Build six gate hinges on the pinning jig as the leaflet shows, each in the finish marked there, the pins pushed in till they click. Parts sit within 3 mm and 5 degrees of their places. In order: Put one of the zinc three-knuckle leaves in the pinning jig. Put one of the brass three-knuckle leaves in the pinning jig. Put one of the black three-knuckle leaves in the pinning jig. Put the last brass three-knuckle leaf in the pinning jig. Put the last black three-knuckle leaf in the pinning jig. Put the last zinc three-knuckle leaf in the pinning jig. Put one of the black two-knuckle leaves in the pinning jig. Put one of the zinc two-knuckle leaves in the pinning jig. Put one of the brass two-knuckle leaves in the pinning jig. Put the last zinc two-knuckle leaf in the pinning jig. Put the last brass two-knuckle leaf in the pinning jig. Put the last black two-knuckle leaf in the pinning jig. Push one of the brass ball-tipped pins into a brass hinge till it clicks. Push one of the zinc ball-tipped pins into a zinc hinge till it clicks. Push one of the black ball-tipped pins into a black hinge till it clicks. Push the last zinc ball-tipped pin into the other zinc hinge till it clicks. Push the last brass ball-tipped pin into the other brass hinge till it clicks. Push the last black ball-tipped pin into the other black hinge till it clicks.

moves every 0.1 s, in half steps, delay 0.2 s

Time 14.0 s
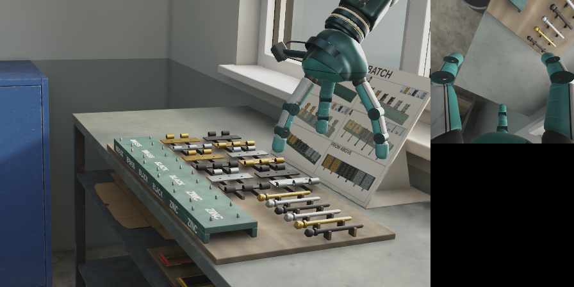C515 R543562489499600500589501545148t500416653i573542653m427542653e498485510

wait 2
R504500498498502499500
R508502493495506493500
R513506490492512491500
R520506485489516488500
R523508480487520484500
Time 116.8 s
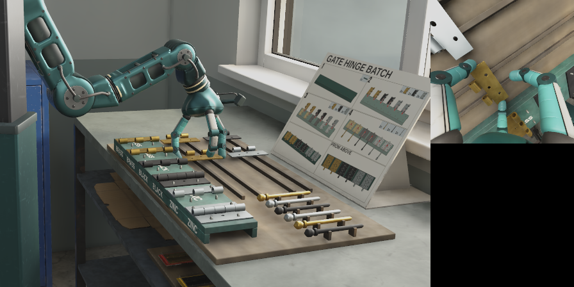C515 R498610627513594469439483423074t500440653i509505640m442533652e424572604

Ri501500503
hold
R503496500t500539492i500500501m554470485
R503484500
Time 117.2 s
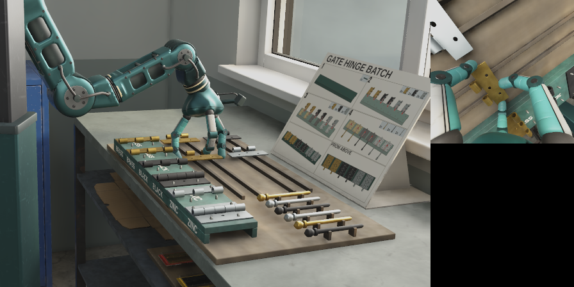C515 R498610627513594469439483423069t500441652i502501639m442533652e424572604

R502464501i499499499m554470485
R500442500m554470485
R491436495m554471485
R477446484m554471485
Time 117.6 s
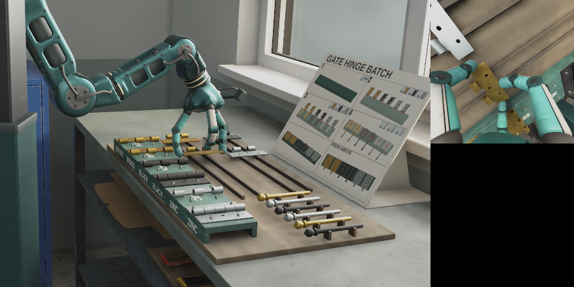C515 R499605627514594469438483423068t500441652i502501639m442533652e424572604

R460466473m555471485
R446486462m555471485
R431498452m555471485
R416500442m555471485
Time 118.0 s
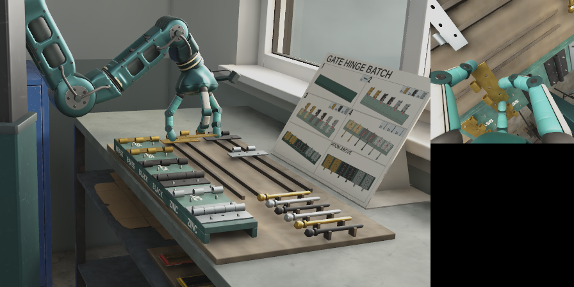C515 R493596623514594469438484423068t500441652i502501639m442533652e424572604

R414500441m555472485
R425500450m555472485
R446502465m555472485
R471508479m555472485
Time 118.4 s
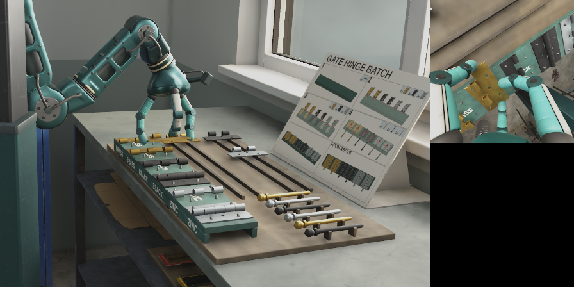C515 R475596611515594469438484423068t500441652i502501639m442533652e408578595

R488510490m555472485
Rm555473485
Rm556473485
Rm556473485
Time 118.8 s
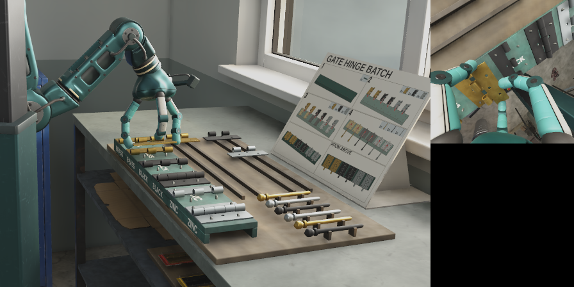C515 R471597608514594469438484423068t500441652i502501639m442533652e403579593

Rm556473485
Rm556473485
Rm556473485
Rm556474485
Rm556474485
Rm556474485
Rm556474485
R500502503m556474485
R502506504502498501500m556475485
R502510504502496501500m557475485
R503512503500494500500m557475485
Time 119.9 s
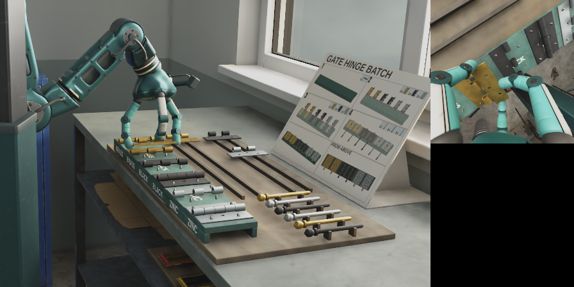C515 R471598608514594469439483423068t500441652i502501639m442533652e403579593

R503512503m557475485
R502512501m557475485
R500512500m557475485
R500514500m557476485
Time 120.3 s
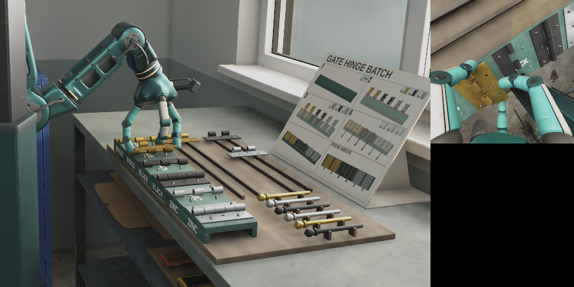C515 R472600609514594469441483421068t500441652i502501639m442533652e402579592

R499512502m557476485
R499508502m557476485
R500506500m557476485
R500508500m557476485
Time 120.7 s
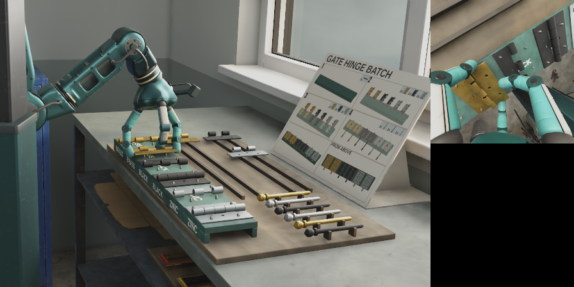C515 R472603609514594469441483421068t500441652i502501639m442533652e401580592

R500508500m558477485
Rm558477484
Rm558477484
Rm558477484
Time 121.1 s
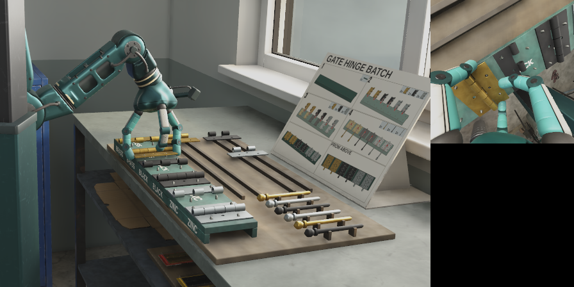C515 R472604609515594469441483421068t500441652i502501639m442533652e400580591

Rm558477484
Rt499539492m558477484
Rt499539492m558477484
Rt499539492m558477484
Rm558478484
Rt499520498m530486498
R500498500t500501500m500500501
Rt500499500i501501500m499500500
Rt500499500i502501500m499500500
Rt500499500i503501501m499500500
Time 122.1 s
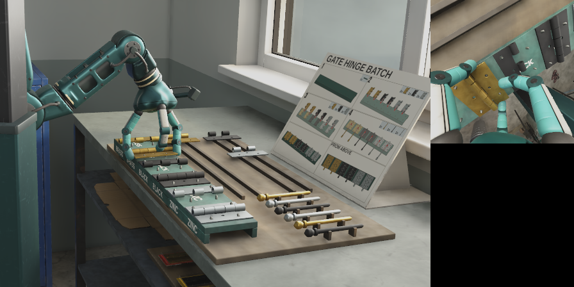C515 R472604609515594469441483421071t500440652i502501639m440535652e400580591

Rt500498500i504502502
R500494500t500493500i518511508m494503500
R500482500t500486500i532519511m489506500
R502470501t500489500i538522510
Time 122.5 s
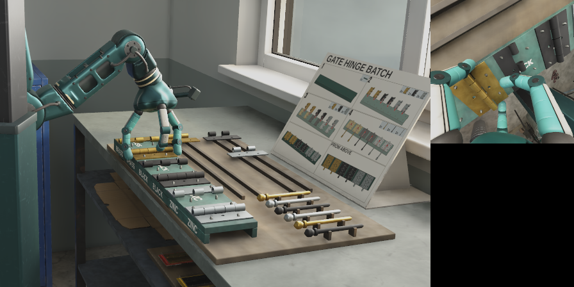C515 R472604609514594469441483421075t500438652i504502639m439535652e400580591

R506462502t500496500i533519505m496502500
R517466508t500503500i526515502m502499500
R532480518t500505500i516509500m504498500
R551494529t500505500i509505500m504498500
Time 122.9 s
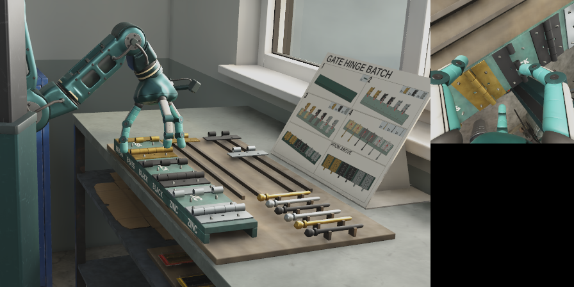C515 R472599609515594469441484421121t500425652i543525652m428541652e403579593

R570502538m503498500
R583504547m503498500
R592504551500502500500m504498500
R597502552m504498500
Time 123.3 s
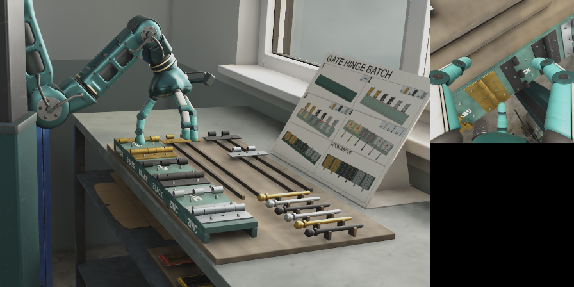C515 R484596616514594469441483421125t500431652i559534652m434538652e417576599

R597502552501502498500m504498500
R595504554m504498500
R595504554
R592504551501500498500
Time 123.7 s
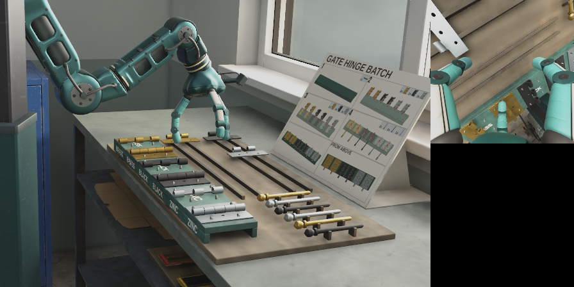C515 R501597625513594468440482422122t500431652i559534653m438536652e429570605

R584504545
R568502537
R547502525503500497500
R526500513
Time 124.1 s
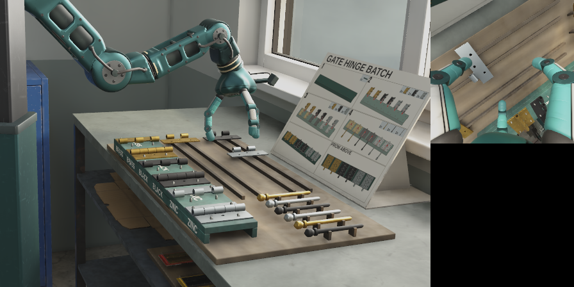C515 R521598636512594468439482423120t500432652i559534653m440534652e447555614

R509500505
hold
hold
R500500500500500500500
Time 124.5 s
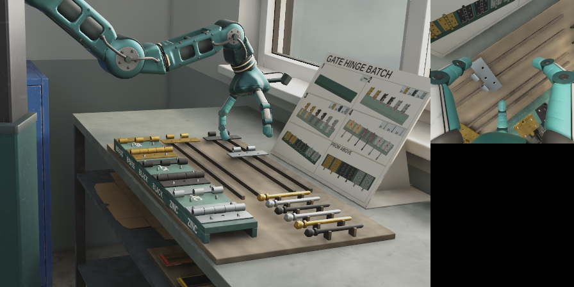C515 R526598639513594469439483423120t500432652i559534653m440534652e449552615

hold
hold
hold
R498508499
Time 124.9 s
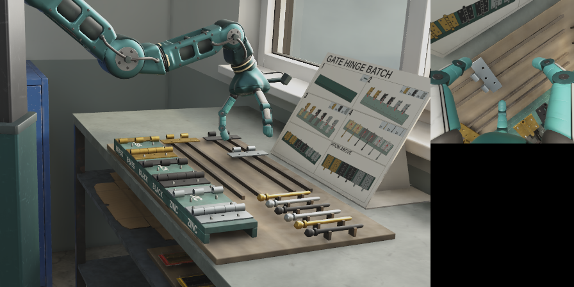C515 R526598639513594469439483423120t500432652i559534653m440534652e449552615

R498518499
R498532499
R500540500
R500542500
R500534500498500499500
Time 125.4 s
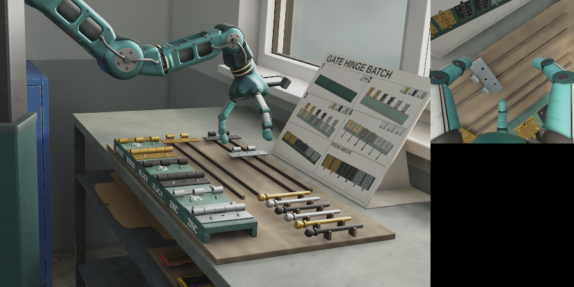C515 R526603639513594469439483423120t500432652i559534653m440534652e448553615

R500526500
R500520500500500500500
R500512500
hold
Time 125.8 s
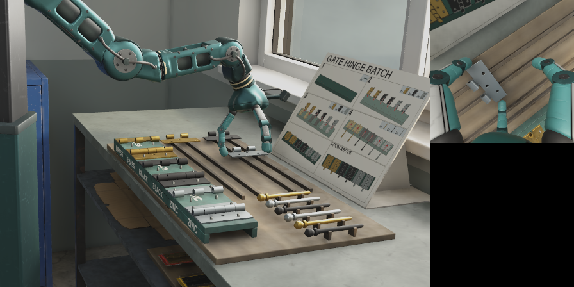C515 R526609639514594468439483423120t500432652i559534653m440534652e448553615

Rm500500501
hold
hold
hold
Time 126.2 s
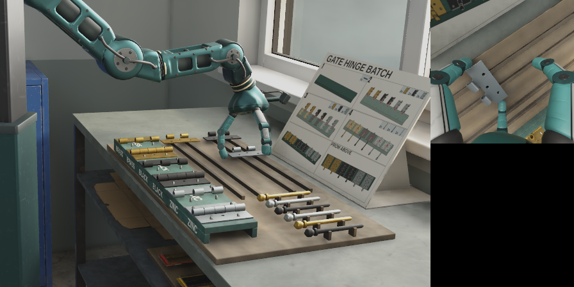C515 R526610639513594469439483423120t500432652i559534653m440535652e449553615

Rt500505500i495497500m506497500
Rt500511500i490494500m510494500
Rt500509500i490494500m511494500
R500504500t500497500i490494500m501499501
Ri490494500
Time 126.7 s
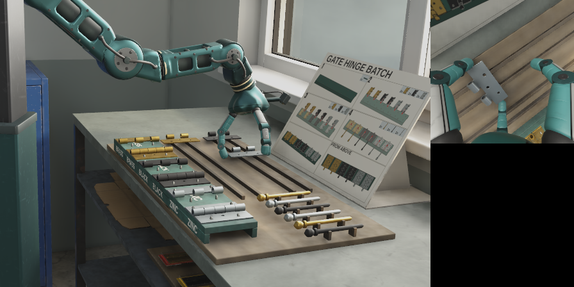C515 R526610639513594469439483423111t500435652i552530652m443533652e449553615

Ri490494500
Ri490494500
Rt500510501i494496499m509495501
Rt500525500i480488494m528484499
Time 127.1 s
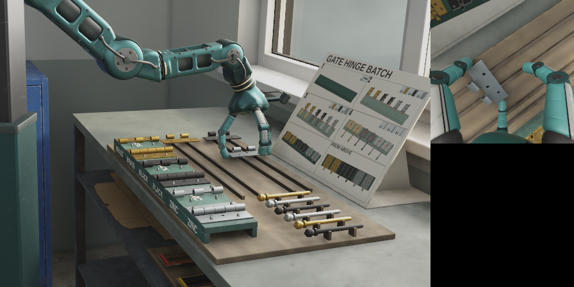C515 R526610639513594469439483423104t500432652i540523653m443533652e449553615

Rt500537496i467481485m544474491
Rt500538494i468482483m550471487
Rt500541492i478487488m554469483
Rt500541492i493496498m553470484
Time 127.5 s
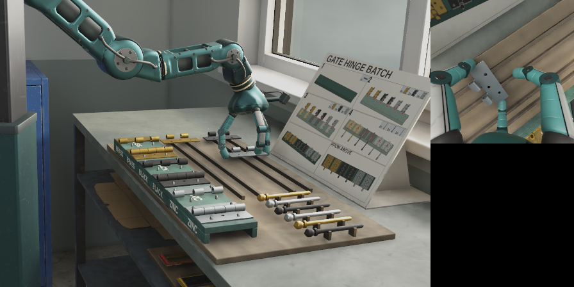C515 R526610639513594469439483423078t500439653i513508643m444533652e449553615

Ri501500504m553470484
Rm553470484
R501496498
R501486498i499500499m554471484
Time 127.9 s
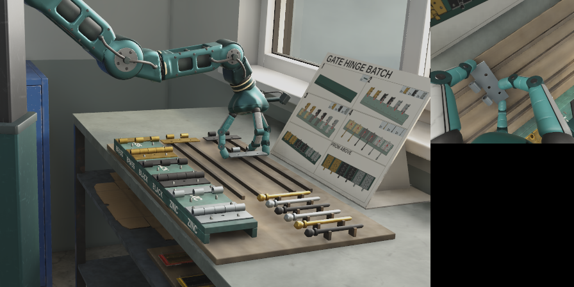C515 R526610639512594469439482423069t500440652i502501639m443533652e449553615

R500466500m554471484
R500444500m554471484
R496436492m554471484
R493444477m554472484
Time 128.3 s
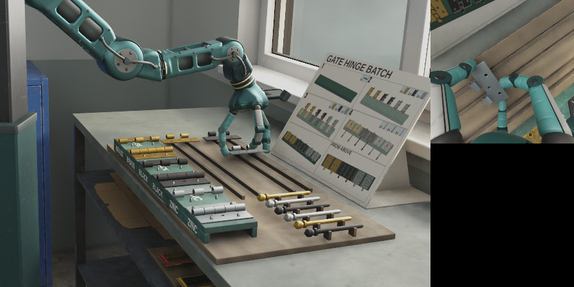C515 R526607639513594468439483423069t500440652i502501639m443533652e448553615

R488464457m554472484
R484482441m554472484
R479496421m555472484
R474500405m555472484
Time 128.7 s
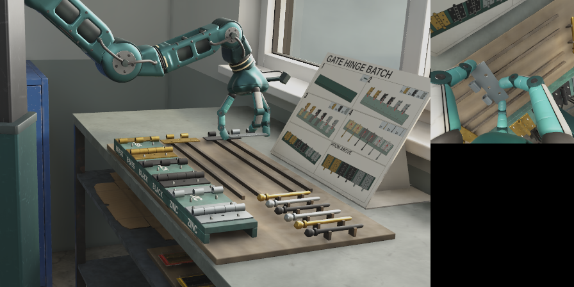C515 R525596634514594469439483423069t500440652i502501639m443533652e448555613

R470500394m555473484
R469498388m555473484
R469498388m555473484
R470500391m555473484
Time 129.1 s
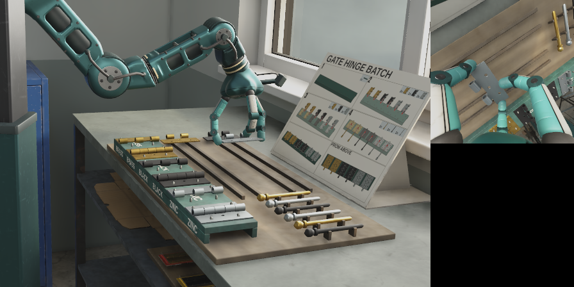C515 R519596613514594469439483423069t500440652i502501639m443533652e441564600

R470500391m555474484
R470500391m556474484
R471500389m556474484
R470500391m556474484
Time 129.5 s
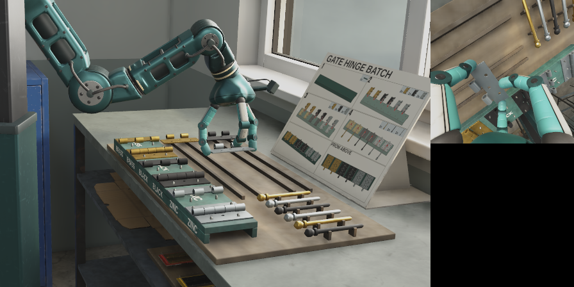C515 R513596590514594469439483423069t500440652i502501639m443533652e435569590

R471498389m556474484
R470498391m556475484
R470500391m556475484
R470500391m556475484
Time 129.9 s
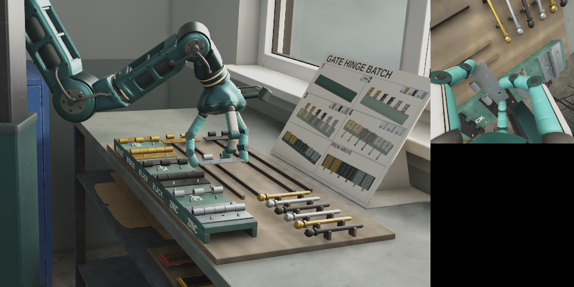C515 R508596571514594469439483423069t500440652i502501639m443533652e432570583

R472500401m556475484
R478498418m557476484
R485502442m557476484
R491506467m557476484
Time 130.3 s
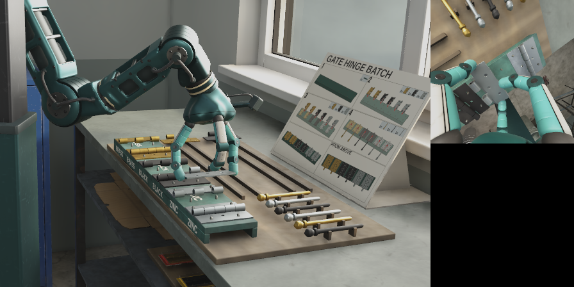C515 R501596547513594469439483423069t500440652i502501639m443533652e429570572

R496508486m557476484
R498504496m557476484
Rm557477484
Rm557477484
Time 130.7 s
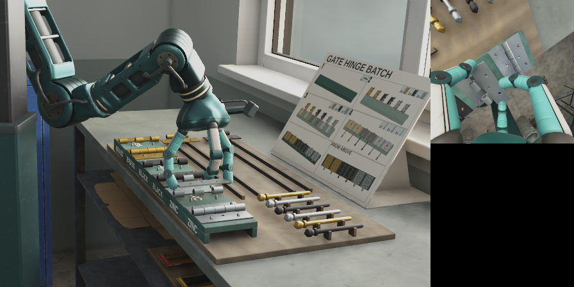C515 R500597540513594469439483423069t500440652i502501639m443533652e428570570

Rm558477484
Rt499540492m558477484
Rt499540492m558477483
Rt499540492m558478483
Rt499540492m558478483
Rt499540492m558478483
Rt499539492m558478483
R502504501m558478484
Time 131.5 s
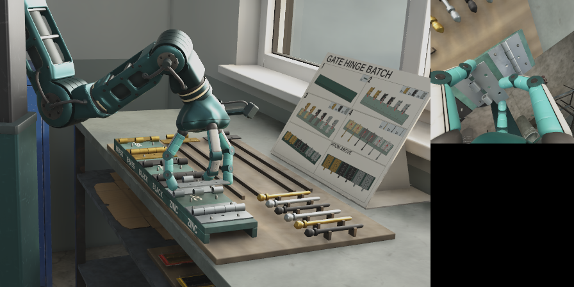C515 R500597540513594469439483423069t500440652i502501639m443533652e428570570

R503516505500498500500t499539493m558478484
R503522505500496500500t499539493m558479484
R502518504t499539493m558479484
R500512500t499539493m558479484
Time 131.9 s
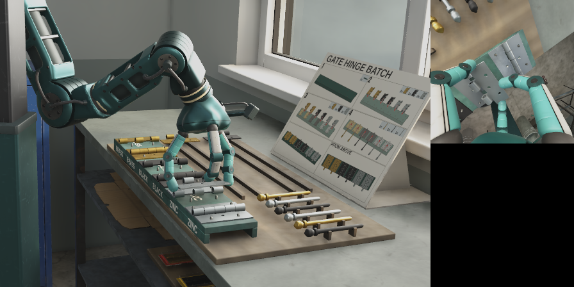C515 R500599541513594469439483422069t500439652i502501639m444533652e428570571

R500512500t499539493m558479483
R498512499t499539493m558479483
R500508500t499539493m559479483
R500506500t499539493m558480483
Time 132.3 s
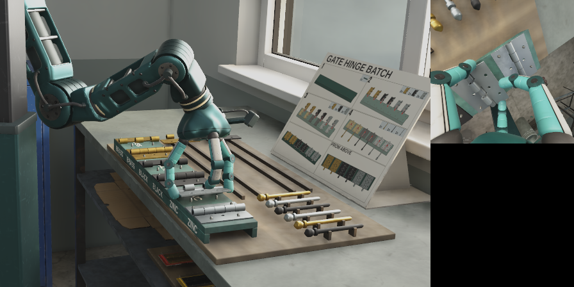C515 R500602541514594469440483422069t500439652i502501639m444533652e427571571

R500506500t499539493m559480483
R500506500t499539493m559480483
R500504500t499539493m559480483
Rt499539493m559480483
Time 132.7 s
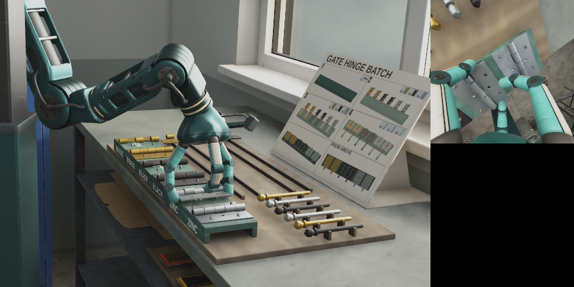C515 R500604541514594469440483422069t500439652i502501639m444532652e427571571

Rt499538493m559480483
Rt499538493m559480483
Rt499538493m559481483
Rt499538493m559481483
Rt499538493m559481483
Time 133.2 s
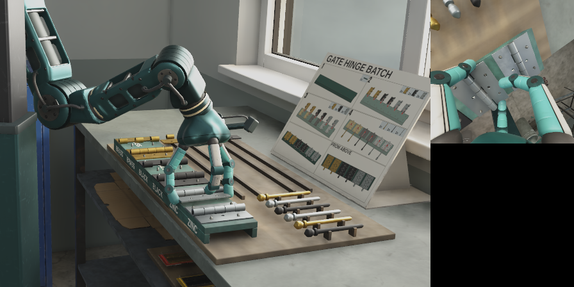C515 R500604541514594469440483422069t500439652i502501639m444532652e426571571

Rt499538494m559481484
Rt499520499m532487497
R500498500t500501500m500500501
Rt500499500i501501500m499500500
Rt500499500i502501500m499500500
Rt500498500i503501501m499500500
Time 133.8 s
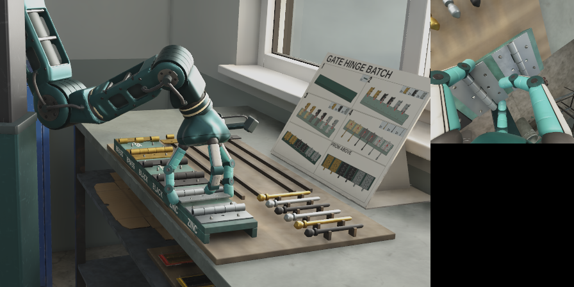C515 R500604541514594469440483422072t500437652i502501639m442534652e426571571

Rt500498500i504502502
R500492500t500494500i518511508m494503500
R500482500t500489500i532519511m490506500
R500470503t500490501i538522510
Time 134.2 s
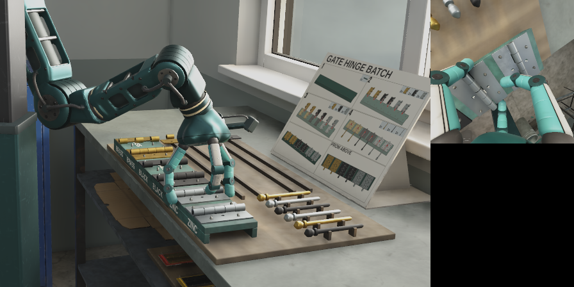C515 R500604541514594469440483422077t500434652i506503640m440534652e427571571

R498462509t500497501i533519506m496502500
R497466523t500502500i526515502m501499500
R493480541t500505500i516509500m503498500
R490494564t500505500m504498500
